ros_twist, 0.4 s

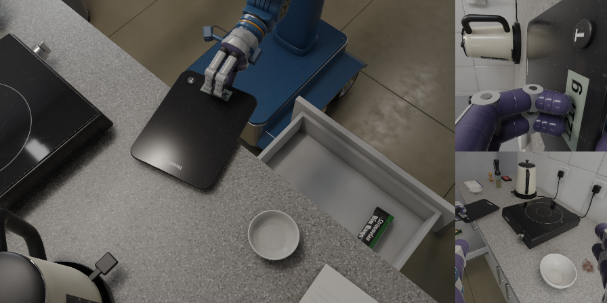R 603 -318 1236, 56 76 -33, 82 -55 14, 126, tips 0 -75 146, 12 74 147, -12 74 147. L 614 272 951, 96 19 -21, -21 -4 -98, 5, tips 0 43 147, 12 21 110, -12 21 112. Camera 920 618 1656, -32 -31 -90, -68 74 -2

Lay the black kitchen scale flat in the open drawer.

right_twist: {linear: {x: 0.000, y: 0.000, z: 0.000}, angular: {x: 0.00, y: 0.00, z: 0.00}}
right_gripper: {position: 0.126}
right_thumb: {thumb_x: 0.000, thumb_y: 0.000, thumb_z: 0.000}
right_index: {index_x: 0.000, index_y: 0.000, index_z: 0.000}
right_middle: {middle_x: 0.000, middle_y: 0.000, middle_z: 0.000}
left_twist: {linear: {x: -0.022, y: -0.005, z: 0.050}, angular: {x: 0.00, y: 0.00, z: 0.00}}
left_gripper: {position: 0.000}
left_thumb: {thumb_x: 0.000, thumb_y: 0.000, thumb_z: 0.000}
left_index: {index_x: 0.000, index_y: 0.000, index_z: 0.000}
left_middle: {middle_x: 0.000, middle_y: 0.000, middle_z: 0.000}
